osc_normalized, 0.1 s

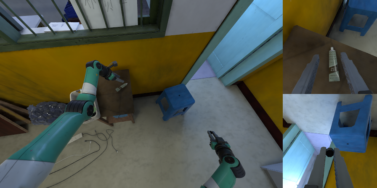R 539 -348 29, 67 7 -74, -37 89 -26, 16. L 534 394 117, 45 -17 -87, -36 -93 -1, 46. Base. Camera 253 32 720, 38 23 -90, 52 -85 0

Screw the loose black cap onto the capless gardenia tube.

[0.000, 0.000, -0.054, 0.000, 0.000, 0.000, 0.78, 0.000, 0.000, -0.055, 0.000, 0.000, 0.000, -0.15, 0.000, 0.000, 0.000]
